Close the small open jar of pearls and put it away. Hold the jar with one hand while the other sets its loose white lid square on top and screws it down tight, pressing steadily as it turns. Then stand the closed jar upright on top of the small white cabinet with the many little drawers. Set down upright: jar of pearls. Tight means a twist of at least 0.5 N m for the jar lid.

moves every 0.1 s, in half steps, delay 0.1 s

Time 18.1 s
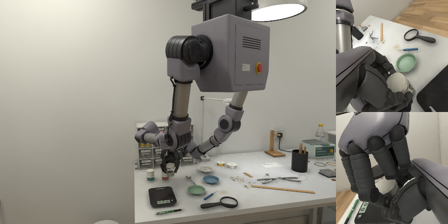C507 R500613527493556417400493503038t513519624i523571625m505574626r488542556l472539551e579550524 L500604528501600498400501508036t519477624i523425626m505429625r488457555l472460551e507550464

Lt498469490i498520495
hold
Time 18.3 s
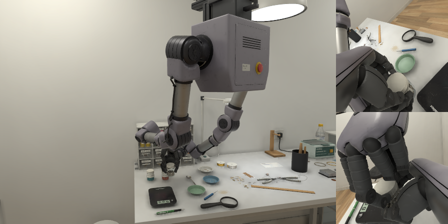C507 R500613527494555417400494503038t513519624i523571625m505574626r488542556l472539551e578549525 L500604528500600498401501511035t519477624i523425626m505429625r488457555l472460551e508550465

hold
L498502500t498478494i499514497m500511497
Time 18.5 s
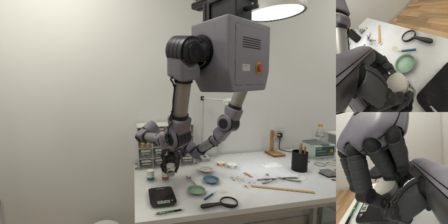C507 R500613527494555417400494503038t513519624i523571625m505574626r488542556l472539551e578549525 L500604528500600498401501510035t519477624i523425626m505429625r488457555l472460551e508550465

L498498500t499493499i500504499m500503499
L500498500t500501500i500499500m500499500
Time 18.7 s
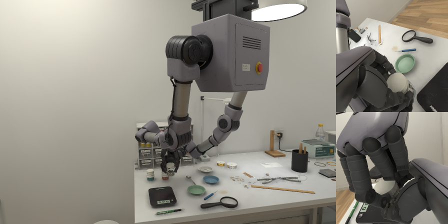C507 R500613527494555417400493503038t513519624i523571625m505574626r488542556l472539551e578549525 L500604528500600498401501510036t519478624i523424626m505429625r488457555l472460551e508550465

L500500500500500500500
Lt499501500
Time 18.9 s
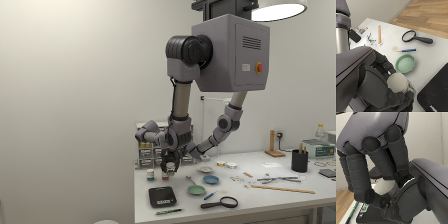C507 R500612527494555417400493503038t513519624i523571625m505574625r488542556l472539551e578549525 L500603528500600498401501511038t520478624i523423626m505427625r488457555l472460551e508550465

Lt499502500i500499500m500499500
Lt499504500i500497500m500497500
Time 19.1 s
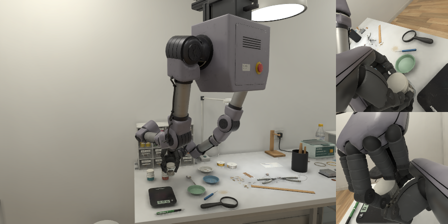C507 R500612527494556417400493502038t513519624i523571625m505574625r488542556l472539551e578549525 L500603528500600498401501510039t520478624i523422626m505427625r488457555l472460551e508550465

Lt497510500i501494500m500493500r500501503l500501503
Lt496512501m500493500r500503506l500501504
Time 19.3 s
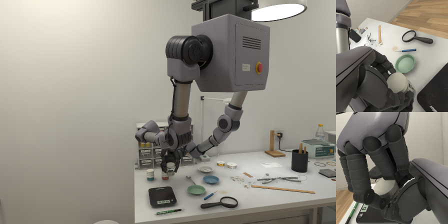C507 R500612527494556417400493502038t513519624i523571625m505574625r488542556l472539551e578549525 L500603528500600498401501510041t520478624i523420626m505425625r488457555l472460551e508550465

Lt494512501i500499500m500496500r500503507l500501504
Lt494513501i500502500r500501506l500501504
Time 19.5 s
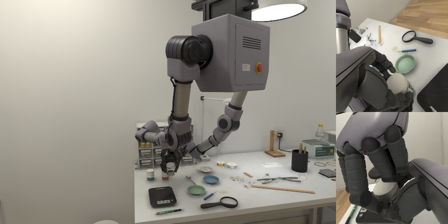C507 R500612527494556417400493502038t513519624i523571625m505574625r488542556l472539551e578549525 L500603528501600498401501510047t519480624i524417626m505420625r489459560l472461554e508550465

L498500502500498500500t494513501i500503500m500501500r500500504l500501504
R502500498500506500500 L496492499502488500500t494514500r500500503l500501504
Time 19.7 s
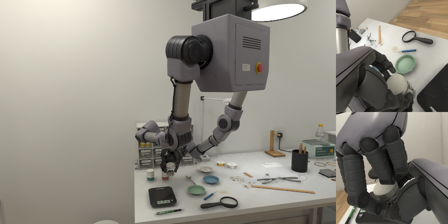C507 R500612527494556417400493503038t513519624i523571625m505574625r488542556l472539551e578549525 L500603528501600497401501510047t517481624i524418626m505419625r489460564l473461556e508550465

R504500499500516500500 L495484495506474501500t494514500i500502500
R507502495500534502500 L495484493503450503500t495514500l500501501
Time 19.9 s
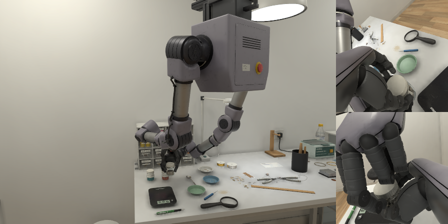C507 R499612527492556417400494506038t513519624i523571625m505574626r488542556l472539551e578549525 L500602528501600498400501504049t514484624i524419626m505420625r489460565l473462559e508550464

R507502495502550502500 L499488496502424502500t498507500
R508502493500560500500 L501496496502408500500t503495500
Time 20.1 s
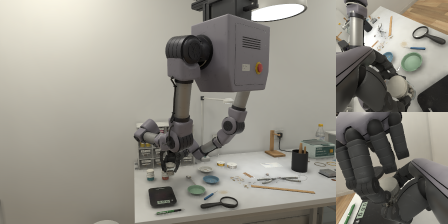C507 R499612527480556419402493520038t514519624i523571625m505574626r488542556l472539551e583551519 L499600528500600499402499482060t511495624i523420626m505420625r489460566l473462559e509551459

R505500495500564500500 L503504497502404500500t504491500
R505500497500558500500 L502510500500414500500
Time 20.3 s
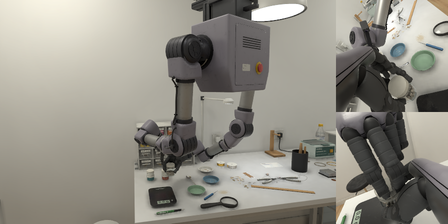C507 R500612527463556426409493541038t514519624i523571625m505574626r488542556l472539551e589553509 L499600527500600500413499450057t513492624i523420626m505420625r489460566l473463559e512553451

R507500497500546500500 L503512503502430498500t501500500i500502500m500502500
R502500500500530502500 L501510504502456500500t500498500i500505500m500505500
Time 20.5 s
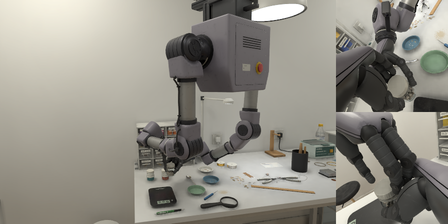C507 R500613527449556434419494558038t514519624i523571625m505574626r488542556l472539551e594553499 L500602527500600499432499427052t515487624i523420626m505421625r489460566l473463559e516554444

R500500498502514500500 L500508502502480502500t500495500i500505500m500505500
R498500500502506500500 Lt500495500i499506500m500500501
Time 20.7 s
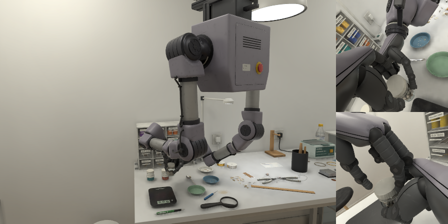C507 R500613527444555439424494564038t514519624i523571625m505574626r488542556l472539551e596552494 L500603527501600500442500419048t515487624i523424626m505425625r489460566l473463559e519554440

Lt500495500i499506500m500498500
Lt500496500i500501500
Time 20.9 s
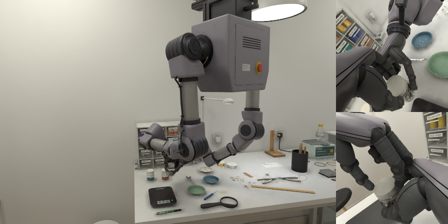C507 R500613527443555439425494565038t514519624i523571625m505574625r488542556l472539551e596552493 L500603527500600500443500418043t515484624i523426626m505426626r489460566l473463559e520553439

R500498498 L500502502t500495500
Lt501494499i499506498m500503499
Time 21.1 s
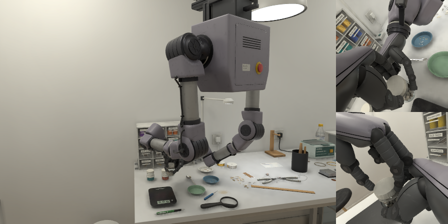C507 R500613527443555439425494565038t514519624i523571625m505574625r488542556l472539551e596552493 L500603527500600501443500418042t515482624i523426626m505425625r489460566l473463559e520553439

L500502502498498500500t502482496i499514497m500510497r500499498l500500498
Lt503471491i498520495m500516495r500500497
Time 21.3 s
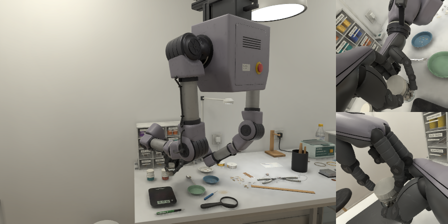C507 R500613527443555439425494565038t514519624i523571625m505574625r488542556l472539551e596552493 L500603527500600501443501418040t515481624i523427625m505426625r489460566l473463559e520553439

Lt503467490i498520495m500515495r500500497l500500497
Lt503467490i498520495m500515496r500500497
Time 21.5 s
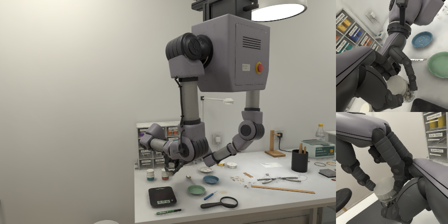C507 R500613527443555439425494565038t514519624i523571625m505574625r488542556l472539551e596552493 L500603527501600500444501417037t515480624i523428625m505428624r489460563l473463557e520554439

Lr500500497l500500498
Lt503467489m500515495r500500497l500500498
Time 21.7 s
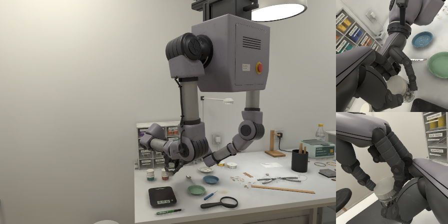C507 R500613527443555439425494565038t514519624i523571625m505574625r488542556l472539551e596552493 L500603527501600500444501417037t515480624i523428625m505428625r489460562l473463556e520554439

Lr500499497l500500498
hold
